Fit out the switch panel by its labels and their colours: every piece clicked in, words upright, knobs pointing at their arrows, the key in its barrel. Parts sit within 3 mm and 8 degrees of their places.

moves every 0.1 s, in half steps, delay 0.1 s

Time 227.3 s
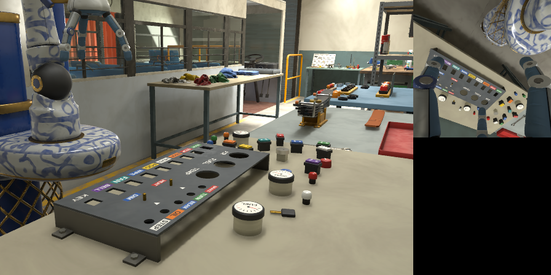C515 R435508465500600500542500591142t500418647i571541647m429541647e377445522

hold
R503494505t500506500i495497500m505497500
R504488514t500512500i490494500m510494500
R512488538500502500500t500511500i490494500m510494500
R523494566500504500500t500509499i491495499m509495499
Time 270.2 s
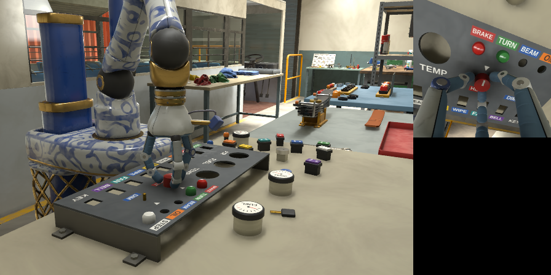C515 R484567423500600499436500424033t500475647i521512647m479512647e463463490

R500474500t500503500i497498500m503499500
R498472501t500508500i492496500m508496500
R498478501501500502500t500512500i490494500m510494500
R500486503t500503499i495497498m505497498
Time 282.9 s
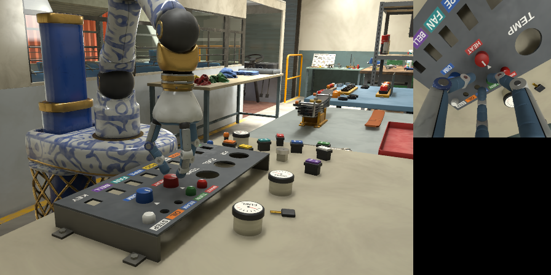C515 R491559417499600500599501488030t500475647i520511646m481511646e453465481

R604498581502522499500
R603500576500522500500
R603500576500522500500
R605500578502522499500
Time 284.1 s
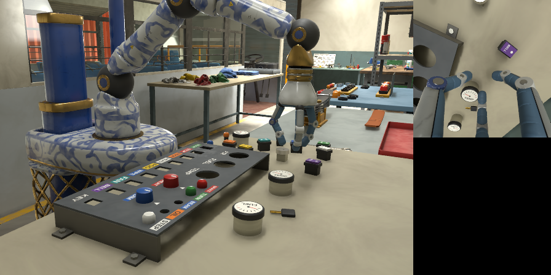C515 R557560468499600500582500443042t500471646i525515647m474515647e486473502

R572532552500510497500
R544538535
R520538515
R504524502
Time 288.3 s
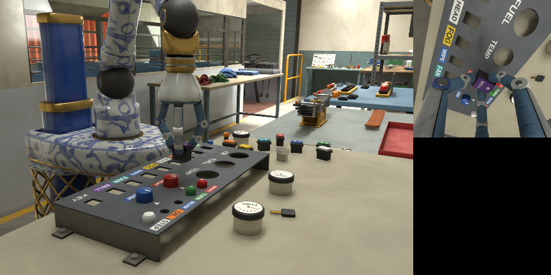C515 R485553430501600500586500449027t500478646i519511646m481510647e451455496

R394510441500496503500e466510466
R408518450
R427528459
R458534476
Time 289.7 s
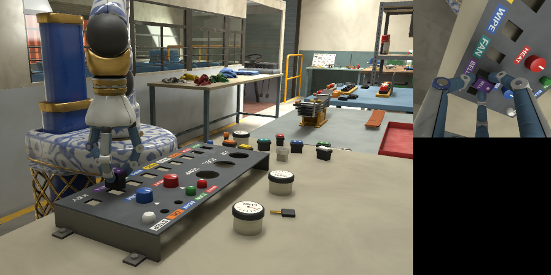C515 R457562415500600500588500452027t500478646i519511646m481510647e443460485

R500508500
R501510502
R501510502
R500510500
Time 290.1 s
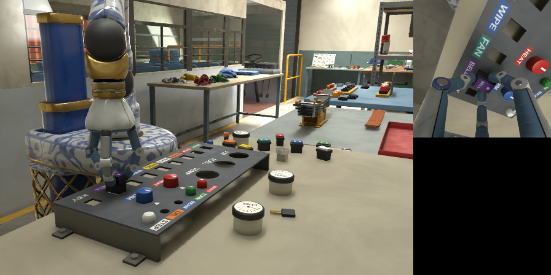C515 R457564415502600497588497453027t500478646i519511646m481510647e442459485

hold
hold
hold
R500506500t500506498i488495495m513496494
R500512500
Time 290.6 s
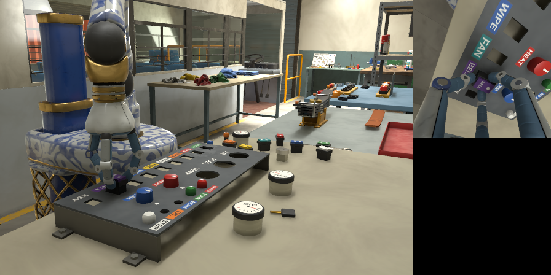C515 R457565415502600497588497453027t500478645i519511646m481510647e443460485

R500512500
R502508499t500505498i491496496m510497496
R502506499t500502499i497499499m503499499
Rt500499500i500501500m499500500
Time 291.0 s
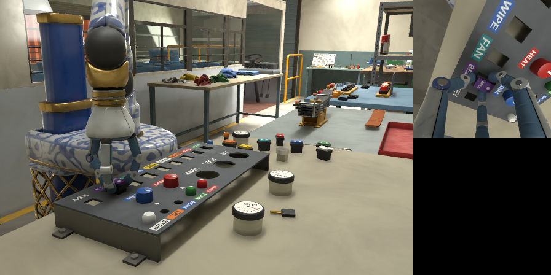C515 R457567415502600497588497453028t500478646i519511646m481511646e443460484

R500500500t500499500i501501500m499501500
Rt500498500i501501500m499501500
Rt500498500i502501500m499502500
Rt500498500i502502500m498502500
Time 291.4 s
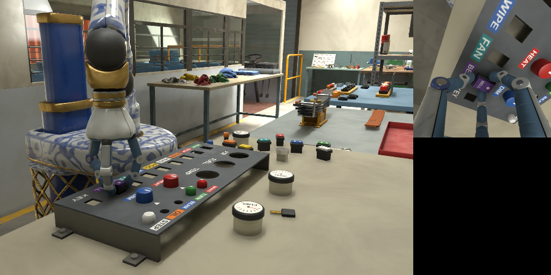C515 R457568415502600497588497453031t500476646i521511647m479511647e443460484

hold
R500498500i502501500m498501500
R500488500t500499501i501501500
R500478500t500501501i497498500m503498500
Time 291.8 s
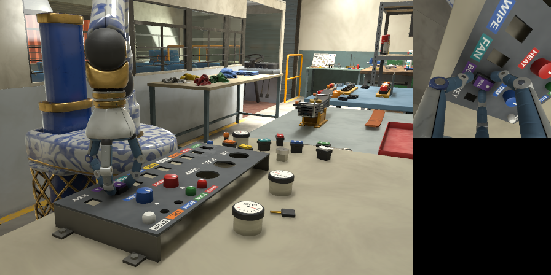C515 R457568415502600497588497453036t500474646i523513647m477513647e443460484

R503476500504500502500t500507501i492495500m508495500
R507480500506500505500t500512500i489494500m511494500
R506488498t500513500i489494500m511494500
Rt500504498i495498498m505498498
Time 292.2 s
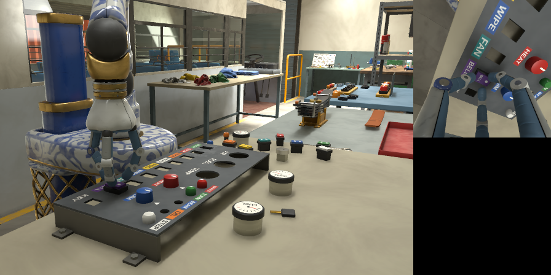C515 R458563415500600499588499453023t500480647i517510647m483510647e443460484

Rt500507497i491495496m509495496
Rt500501499i498499499m501499499
R500502500t500504500i496497499m504497499
Rt500505498i494496497m506496497
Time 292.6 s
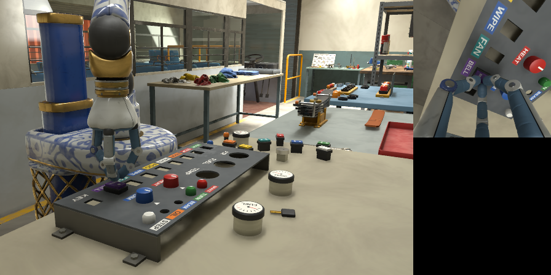C515 R458563414500600500588500453005t500488645i509505645m491505645e444460484

R500502500t500507497i492495495m508495495
R500504500t500498502i503502502m497502502
R500512500t500499501i501501501m499501501
R500520500i499500500m501500500
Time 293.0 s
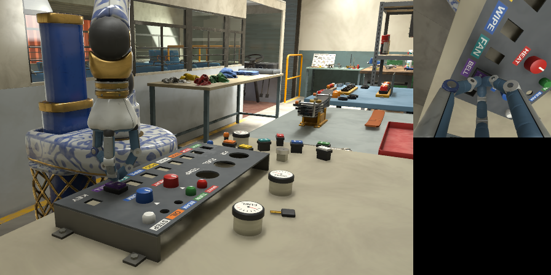C515 R458563414500600500588500453000t500491644i506503644m494503644e444460484

R500528500t500499501i502501502m498501502
R500534500t500498501i502501501m498501501
R500536500t500501500i498499499m502499499
Rt500504499i494496497m506496497
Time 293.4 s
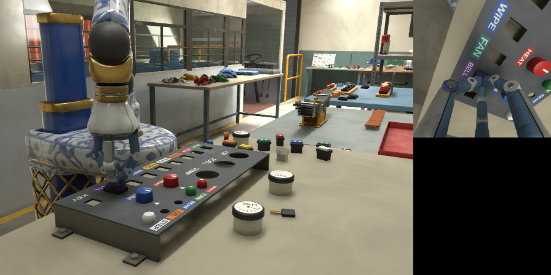C515 R458565414500600499588500453001t500491645i507504645m493504645e444461483

Rt500506498i492495496m508495496
hold
R504528499
R510504503t500504499
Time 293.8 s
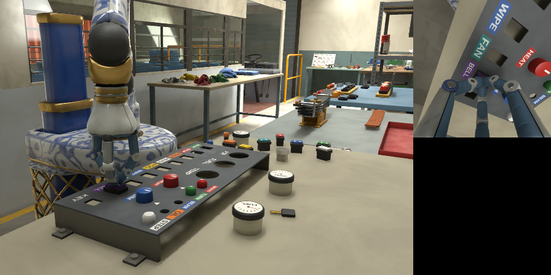C515 R458566415500600499588500453000t500493643i506504643m494504644e444461483

R518478512
R541470537t500498500i500500499m501500499
R561474562499498498500t500487502i511506502m489506502
R579488576500496500500t500480502i518511502m482511502
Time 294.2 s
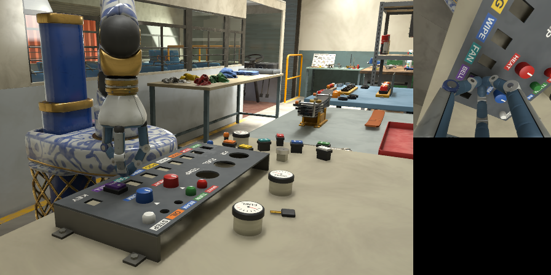C515 R464562420500600500588500453001t500490644i507504644m493504644e445459487

R587494585502494499500t500482502i517510502m483510502
R590498588502494499500
R590500588500492500500
R591500590500492500500
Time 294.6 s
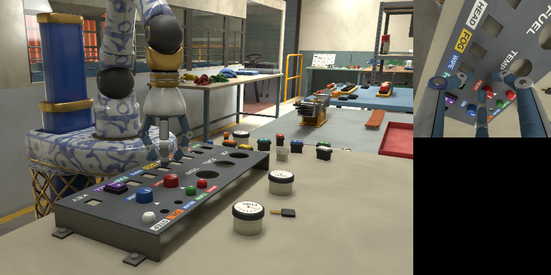C515 R482560438500600499590500457041t500471647i524514646m476514646e448454497

R591500590502492499500
R591500590502490499500
R590500588502490499500
R590500588502490499500
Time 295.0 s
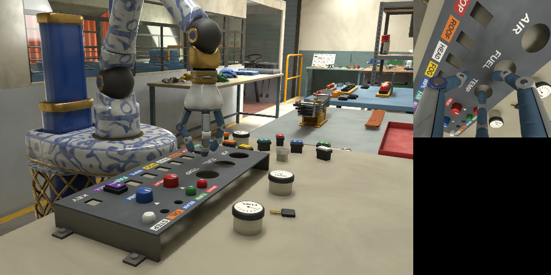C515 R499560455500600499593500462042t500470647i525515646m475514646e453452505

R591500590502490499500
R593500589502490499500
R591500587502490499500
R590500588500490500500
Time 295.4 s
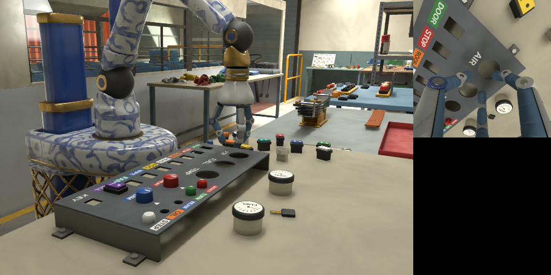C515 R521560477500600500595500470042t500470647i525515646m475515646e460453509

R588500589500490500500
R590500588500490497500
R590500588500492497500
R591500590502492499500
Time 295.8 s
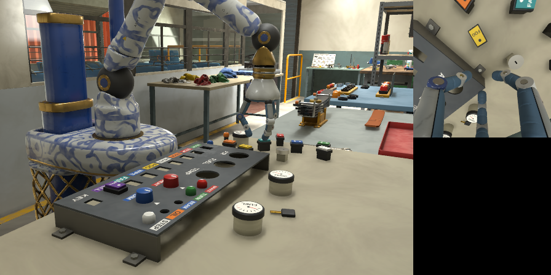C515 R540560496499600500597500477042t500470647i525515646m475515646e470457513

R591502590502490499500
R591504590500492497500
R589508587499494498500
R578516575
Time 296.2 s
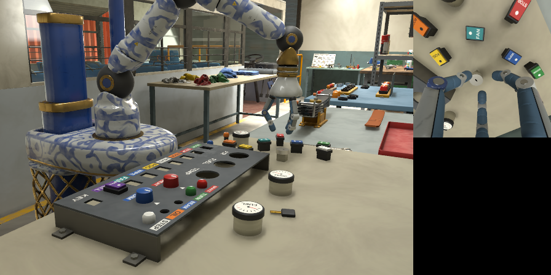C515 R557561513499600500598501482042t500470647i525515646m475515646e483465518

R563526561500496497500
R539532538
R518534519
R506522505
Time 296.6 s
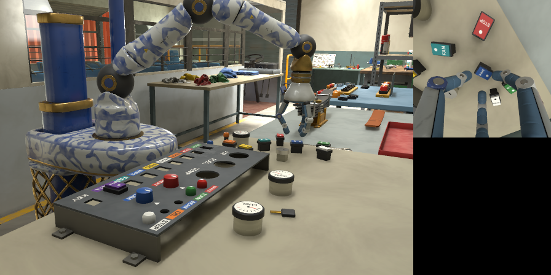C515 R571567527500600500599500485042t500470647i525515646m475515646e494475523

hold
hold
hold
hold
hold
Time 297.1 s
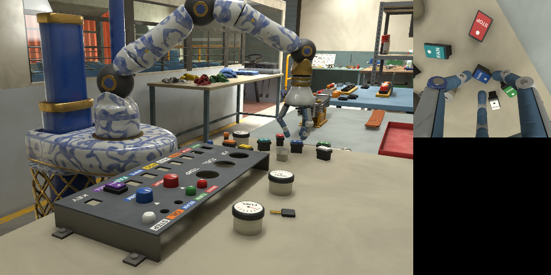C515 R571569528500600500599500485042t500470647i525515646m475515646e495476524

R496508501
R493518500500502500500
R496526501
R498526501t500503500i498499500m502499500
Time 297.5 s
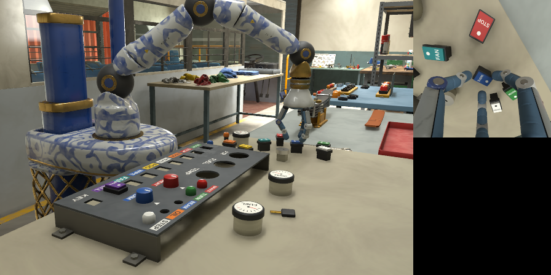C515 R571571528500600500599500484042t500470647i525515646m475515646e495476524

R500522500t500506500i496498500m504498500
R499516498m504498500
Rt500506500i496498500m504498500
Rt500506500i496498500m504498500
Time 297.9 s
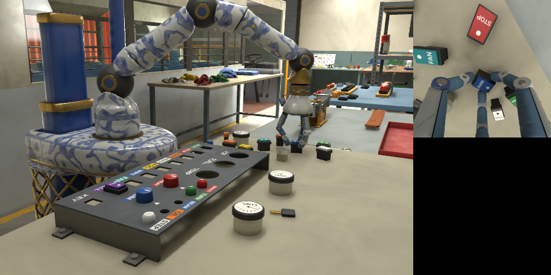C515 R570576528500600500599500484034t500476647i522513646m478513646e497478524

Rt500506500i496498500m504498500
Rt500501500i499499500m501499500
R500498500t500504498i495497498m505497498
R500486500t500507496i491495495m509494495
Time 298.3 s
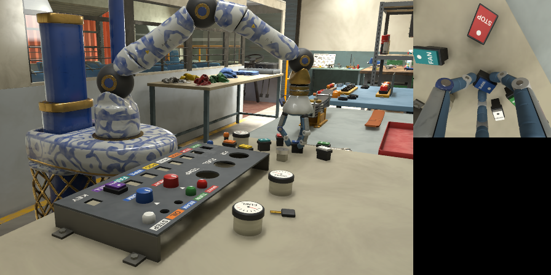C515 R570575528500600500599500484029t500479647i521512647m480512647e497478523

R496468498t500509496i489494495m511493495
R484450487m511494495
R469438473500502500500
R446444452501504502500t500507497
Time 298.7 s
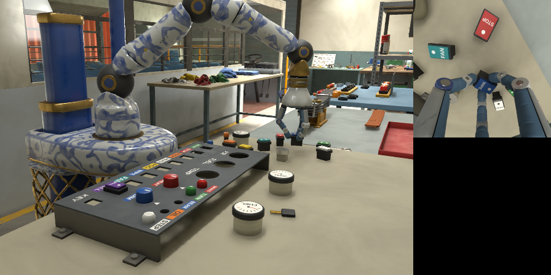C515 R568568526500600500599500484026t500481646i519511646m481511646e494474523

R425454433501506502500
R413470422501508502500
R409484420498508501500
R408494419498510501500
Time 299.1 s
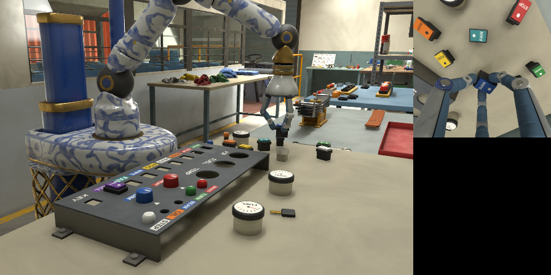C515 R552559511501600500598499479026t500481646i519511646m481511646e480462518

R406498417500510503500
R406498417501510502500
R406500417501510502500
R408500418500510503500
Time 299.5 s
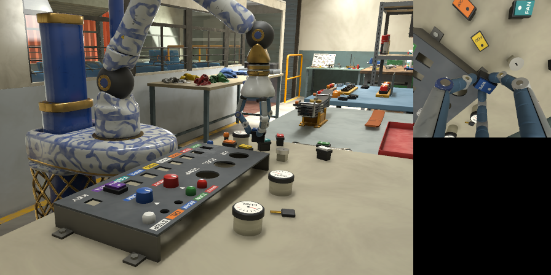C515 R535559496501600500596499473026t500481646i519511646m481511646e467455515

R408500418500512503500
R406500417500512503500
R408500418500510500500
R408498418500510500500
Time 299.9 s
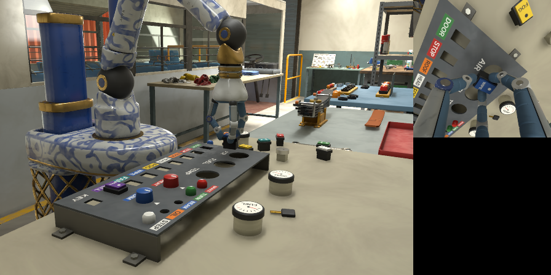C515 R515559478500600500594500465026t500481646i519511646m481511646e456451513

R406498417500510503500
R408500418500510503500m511496495
R406500417498510501500
R406500417498510501500
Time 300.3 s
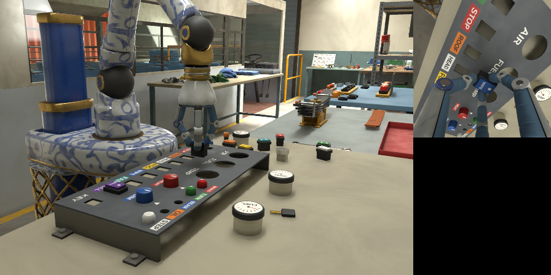C515 R493559458500600501591500458026t500481646i520511646m481511646e450450510

R410500422498508501500
R420502429
R434504442498504501500
R455512461i489496495
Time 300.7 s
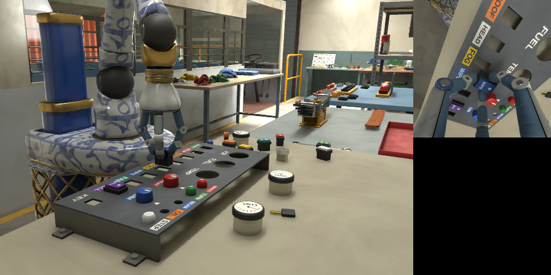C515 R476559443501600500589500454026t500481646i520511646m482512646e446451504

R474516477
R490512490
R498504497
hold
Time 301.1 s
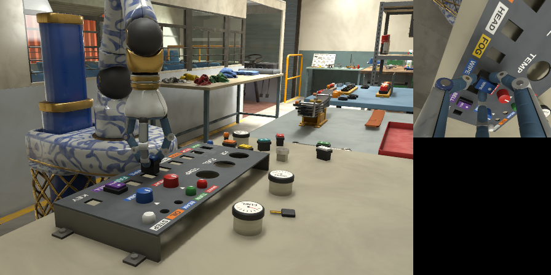C515 R470562437500600500588500452026t500481646i520511646m481512646e446452500

hold
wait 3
R497502502
R493504505499502498500
R495504503
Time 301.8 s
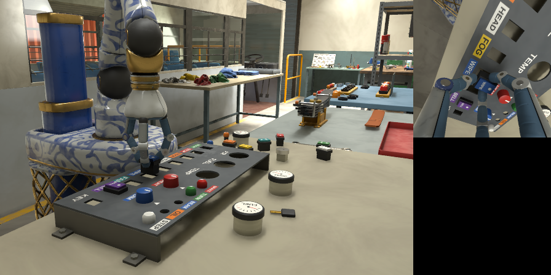C515 R469562438500600499588500452026t500481646i520511646m481512646e446452500

R498504501
R500508500
R500510500
R500510500
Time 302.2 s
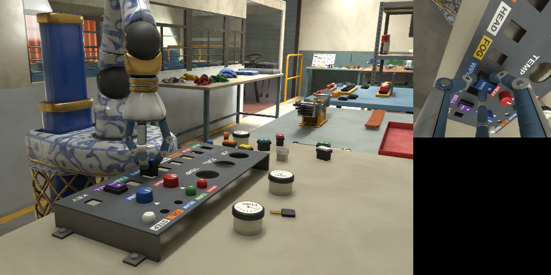C515 R469564438501600499588499452026t500481646i520511646m481512646e445452500

R500508500
R500506500
R500502500i488496495
hold
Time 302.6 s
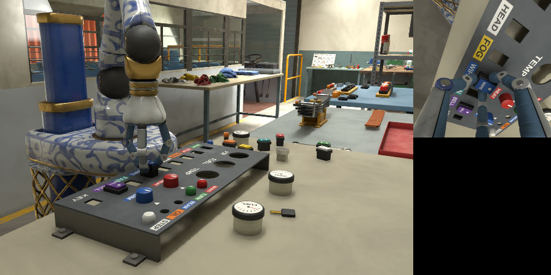C515 R469565438501600499588499452026t500481646i520511646m481512646e446452499

hold
R500506500
R500512500
R500512500
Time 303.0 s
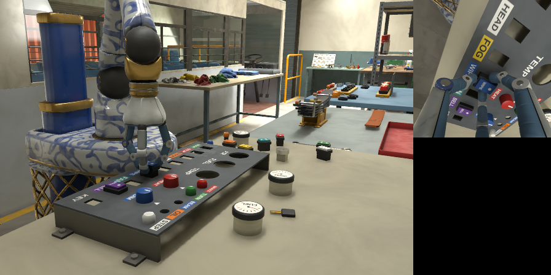C515 R469566438501600499588499452026t500481646i519512646m481512646e446453499

R500510500t500504499i491497497m508496497
Rt500502499i497499499m503499499
Rt500499500i501500500m500501500
Ri501501500m499501500
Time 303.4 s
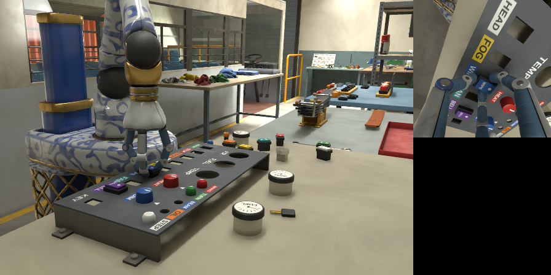C515 R469568438501600499588499452027t500481646i520512646m480512646e447453498

Rt500498500i501501500m499501500
Rt500498500i502501500m498501500
Rt500497500
hold
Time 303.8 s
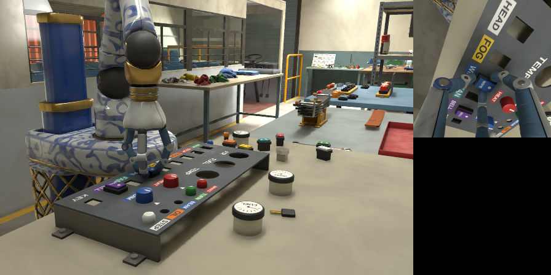C515 R469568438501600499588499452031t500479646i522513646m479513646e447453498

Rt500496500
hold
R500498500
R500488500m499500500
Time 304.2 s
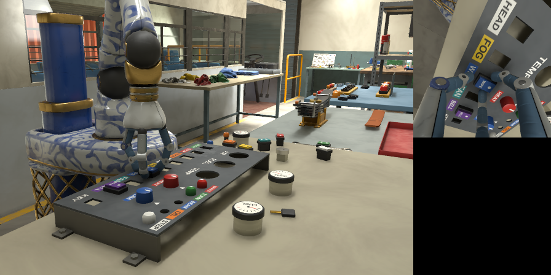C515 R469568438501600499588499452036t500474646i523514646m478514646e447453498

R500478500t500502500i498499500m502498500
R506476498t500508500i494496500m507495500
R512480496501500502500t500511500i490494500m510494500
R509488496t500511500i490494500m510494500
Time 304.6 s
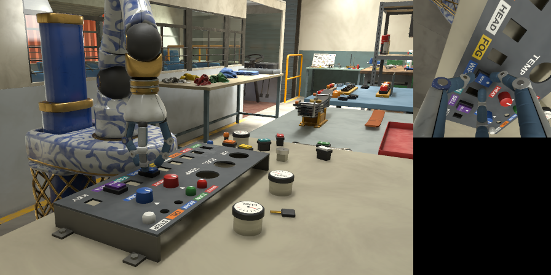C515 R469564438501600499587499452031t500477646i521513646m480512647e446452500

R503496498501500502500t500501499i498499499m502499499
Rt500504498i494496497m506496497
Rt500504500i496498500m503498500
R500502500t500502500i498498499m503499499
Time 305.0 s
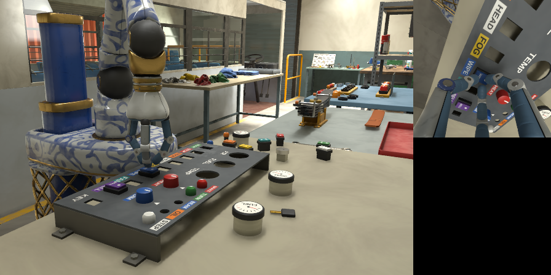C515 R470563437500600500588500452010t500486645i512507645m489506645e447452499

R498506501t500503499i495497498m506497498
R500512500t500499501i501500501m499501501
R500520500t500502500i498499500m501499500
R500526500t500499501i502501502m498501502
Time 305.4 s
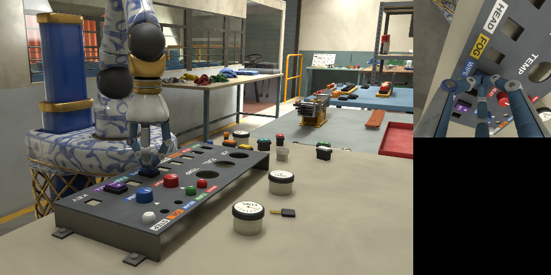C515 R470565437500600500587500452005t500488646i509505645m492505645e447453499

R500534500t500501500i500499500m500499500
R502534499t500503499i496498498m504497498
R502534499t500506498i492495496m508495496
Rm508495496
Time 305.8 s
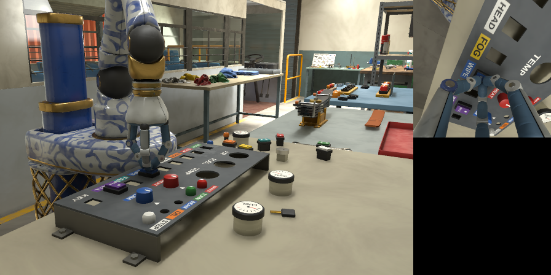C515 R470565437500600499587500451001t500490644i507505644m494505644e447453498

hold
R506526498m506496497
R511504505
R519482516m505497497
R537476542500506497500t500498500i500501499m500500499
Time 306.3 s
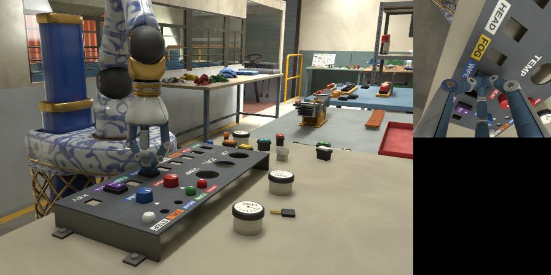C515 R470565438499600500587501452000t500491644i506503644m494503644e447453498

R554482569499512498500t500487502i511507502m489507502
R570494585500522500500t500480502i518511503m482511503
R580498595500532500500t500483502i517510503m483510503
R582498598502540499500
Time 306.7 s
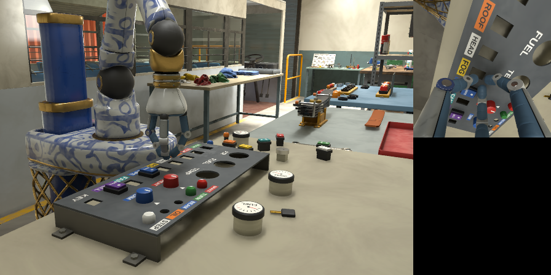C515 R481562451500600500583500444020t500479646i515509645m485509645e448450507

R581500600502546499500
R581500600502550499500
R584500600500550497500
R581500600500550497500
